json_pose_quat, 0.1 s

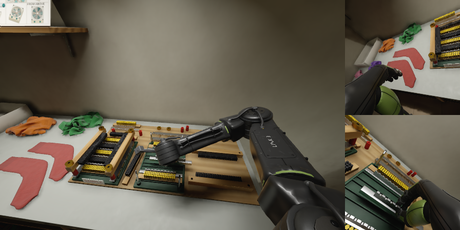R 461 -241 96, 9 -12 -99, 80 -59 14, 0, tips 15 39 124, 24 53 126, 6 53 125, -10 42 57, -21 41 51. L 473 290 263, 0 0 -100, -100 0 0, 96, tips 15 12 123, 21 -106 124, 4 -106 125, -13 -107 122, -28 -104 102. Base. Camera 100 -44 592, 73 -42 -54, -50 -87 0
{"right": {"position": [0.461, -0.241, 0.096], "rotation": [0.072, 0.891, 0.447, 0.015], "gripper": 0.000, "thumb": [0.015, 0.039, 0.124], "index": [0.024, 0.053, 0.126], "middle": [0.006, 0.053, 0.125], "ring": [-0.010, 0.042, 0.057], "little": [-0.021, 0.041, 0.051]}, "left": {"position": [0.473, 0.290, 0.263], "rotation": [0.001, 0.708, -0.706, 0.000], "gripper": 0.096, "thumb": [0.015, 0.012, 0.123], "index": [0.021, -0.106, 0.124], "middle": [0.004, -0.106, 0.125], "ring": [-0.013, -0.107, 0.122], "little": [-0.028, -0.104, 0.102]}, "base": [0.000, 0.000, 0.000]}

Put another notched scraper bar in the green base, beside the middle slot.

{"right": {"position": [0.476, -0.208, 0.092], "rotation": [0.081, 0.891, 0.446, 0.020], "thumb": [0.017, 0.056, 0.117], "index": [0.022, 0.044, 0.122], "middle": [0.006, 0.045, 0.121], "ring": [-0.010, 0.043, 0.056]}}
